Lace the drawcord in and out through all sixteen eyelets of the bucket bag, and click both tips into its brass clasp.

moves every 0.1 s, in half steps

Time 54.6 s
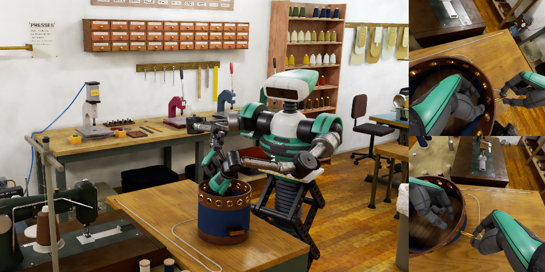C515 R517667704543586473410538476000t515537624i516556625m507545563r490543556l478542551e490630803 L521668682525552581576437517008t515470625i515437626m506456574r490460566l478461559e604642679

R500500497502504501500
R501500496508508503500 L499500502502502501500
R503500490510510503500 L500500503
R505498484510508503500 L501500506
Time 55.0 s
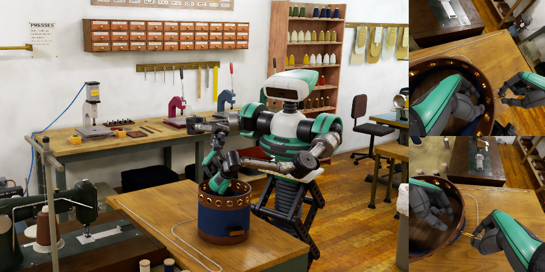C515 R517667703541587474409537481000t515537624i516556625m507545563r490543556l478542551e490630799 L521668682525552582577438516008t515470625i515437626m506456574r490460566l478461559e604642679

R504498478506506502500 L501502508499500502500
R505500474 L500502510
R506500472t502510497i501491497 L500504510
R508498473 L502504511
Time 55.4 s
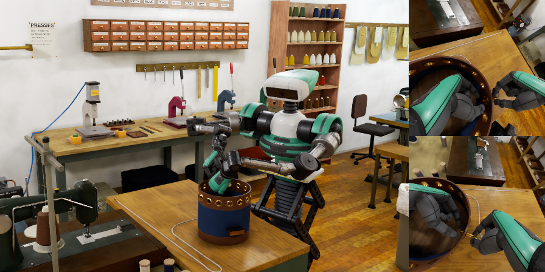C515 R518667697540589476408537486000t515537624i516556625m507545563r490543556l478542551e491630792 L521669684525553581577438516008t515470625i515437626m506456574r490460566l478461559e605643679

R506498479 L501502508
hold
hold
hold
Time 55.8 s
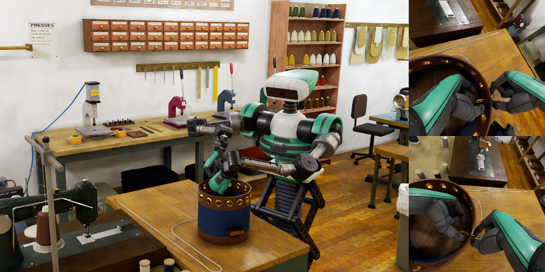C515 R518667695539589476408537486000t515537624i516556626m507545563r490543556l478542551e492630789 L521669685525553581577438516008t515470625i515437626m506456574r490460566l478461559e605644679

hold
R500500500
hold
hold
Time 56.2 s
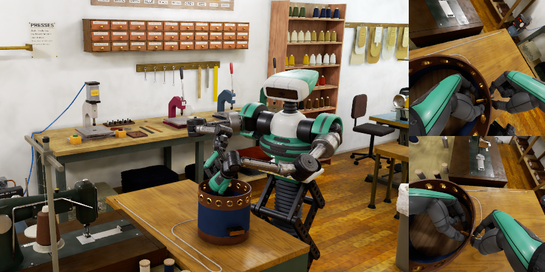C515 R518667695539589476408537486000t515537624i516556626m507545563r490543556l478542551e492630789 L521669685525553581577438516008t515470625i515437626m506456574r490460566l478461559e605644679

hold
hold
hold
hold
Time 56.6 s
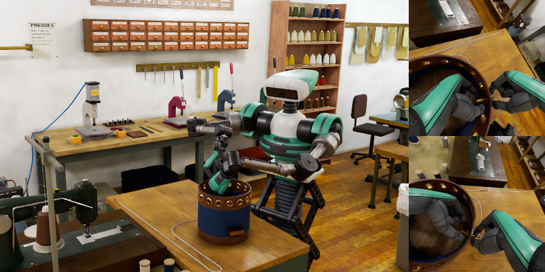C515 R518667695539589476408537486000t515537624i516556626m507545563r490543556l478542551e492630789 L521669685525553581577438516008t515470625i515437626m506456574r490460566l478461559e605644679

hold
hold
Lt500494500i501506500
L500500500
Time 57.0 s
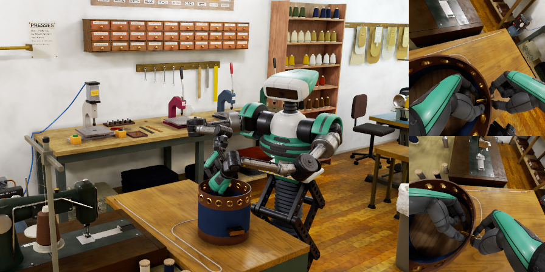C515 R518667695539589476408537486000t515537624i516556626m507545563r490543556l478542551e492630789 L521669685525553581577438516007t515469625i515438626m506456574r490460566l478461559e605644679

Lt500494500i501506500
Lt499494500i500506500
Lt500494500i500502500
L502500501t500497499i500504499
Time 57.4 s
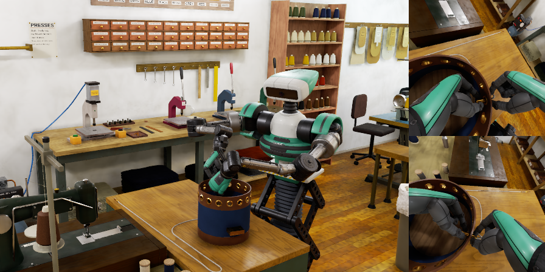C515 R518667695539589476408537485000t515537624i516556625m507545563r490543556l478542551e492630789 L521669685525553581577438516000t515463625i516442627m506456574r490460566l478461559e605644679

Lt501493497i501509497m500500498r500499499l501500499
Lt501489495i502514494m500500497r500500497l501500497
Lt501488495m500500497
Lt501486496i502514495m500500497r500500497
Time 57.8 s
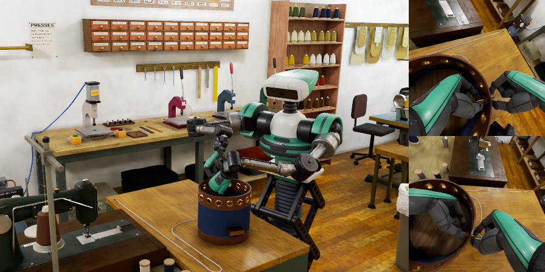C515 R518667695539589476408537485000t515537624i516556625m507545563r490543556l478542551e492630789 L521670685525553581577438516000t515463624i516444625m506456572r490460564l479461557e605644679

Lt501486496m500500497r500500497l501500497
Lm500500497
Lm500500497r500500497
Lm500500497r500500497l500500498
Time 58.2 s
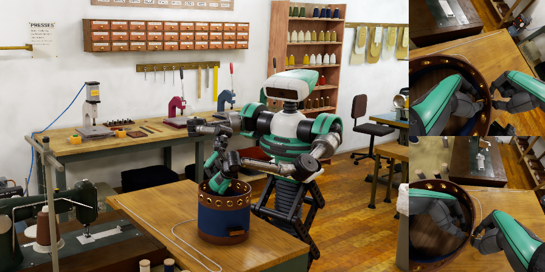C515 R518667695539589476408537485000t515537624i516556625m507545563r490543556l478542551e492630789 L521670685525553581577438516000t515462625i516444626m506456568r490460561l480461554e605644679

hold
Lm500500497r500499498l500499498
hold
hold
Rt501505499i501495499 Lm500499498r499499499l500499499
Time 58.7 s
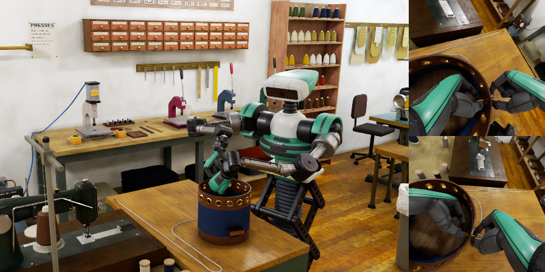C515 R518667695539589476408537485000t515537624i516556625m507545563r490543556l478542551e492630789 L521670685525553581577438516000t515462625i516444626m506456565r491459558l479460552e605644679

Rt499500500i500499500
Rt500499500i500501500
Rt500499500i500502500 Lm500500499r500499499l500499499
Rt501498500i500503500
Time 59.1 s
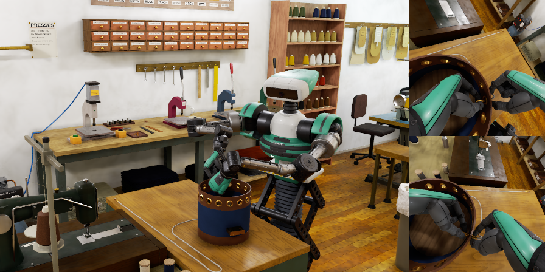C515 R518667695539589476408537486002t515535625i516558626m507545563r490543556l478542551e492630789 L521670685525553581577438516000t515462625i516444626m506455563r490458557l478459551e605644679

Rt500498500i499503500
Rt500498500 Lt502487495r500498499
hold
Ri500502500m500501503r500498504l500498504
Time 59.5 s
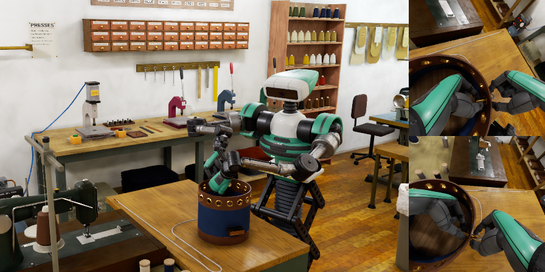C515 R518667695539589476408537486005t515533625i515560626m507545563r490543556l478542551e492630789 L521670685525553581577438516000t515462624i516444626m506455563r490457556l478458551e605644679

Rm500499504r500499504l500499503
Rm500499508r500498507l501498506
hold
Rm499501504r500500504l500500503
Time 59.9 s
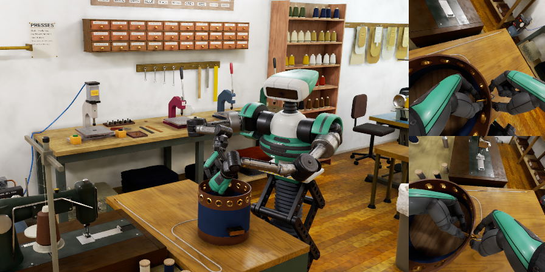C515 R518667695539589476408537486005t515533625i516562626m507544571r490541563l479539557e492630789 L521670685525553581577438516000t515462624i516444626m506455563r490457556l478458551e605644679

Rm499500502r500500502l500500502
R499496502m500500502r500500502l500500502 L500498493
R497492508m500500502 L503498480
R493488512m500500502r500500502 L505494471
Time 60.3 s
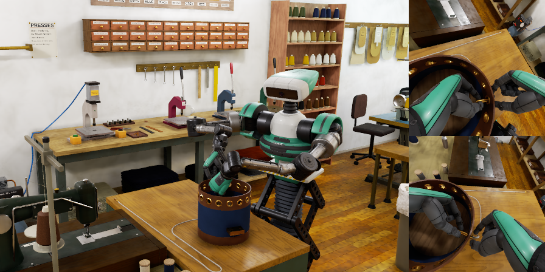C515 R518666696539589476408537486006t515533625i516562626m506544573r490541565l478539559e492630789 L521669682525553581577438516000t515462624i516444626m506455563r490457556l478458551e605643679

R493486512 L506492469
R493484510 L505492471
R494484508 L505494471
R495488506r500499500e498488506 L504498478
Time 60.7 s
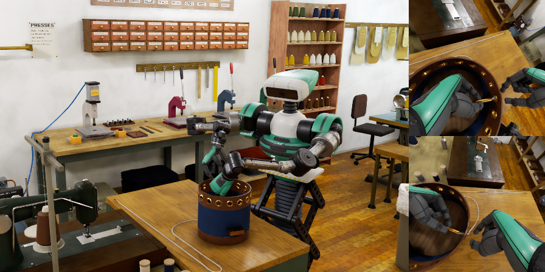C515 R516663698539589476408537485005t515533625i516562626m506544574r490541566l478539559e491629792 L522668676525552581577438516000t515462624i516444626m506455563r490457556l478458551e603639679

R498494503
hold
R500498500 L500500500
hold
hold
